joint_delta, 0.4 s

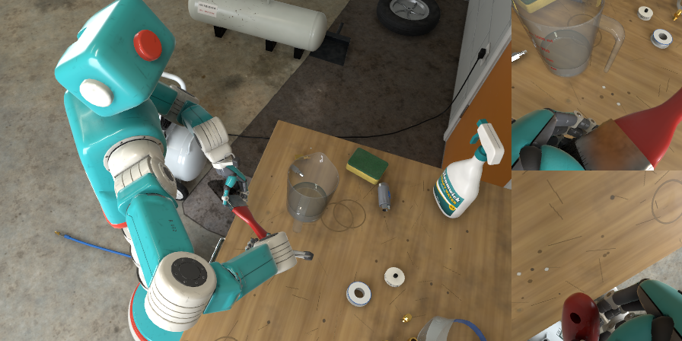R joints 25 109 -52 123 123 -51 135, 221 -252 1039, 44 74 -51, -54 -24 -81, 13, tips 9 17 82, 13 40 83, 3 40 83, -9 37 81, -18 35 72. L joints 40 7 -68 120 37 -89 120, 200 -134 1027, -41 -71 -57, -77 -7 64, 44, tips 10 -3 83, 14 -59 83, 2 -55 83, -9 -54 80, -18 -67 68. Torso joints 477. Camera 24 -579 1883, 25 49 -83, 91 -42 3

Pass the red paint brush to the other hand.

R532545490425559434402538t501483499i500521499m500522499r500522500l500524500 L507492488487485502492485t502470494i499517498m500505499r500503500l500500501
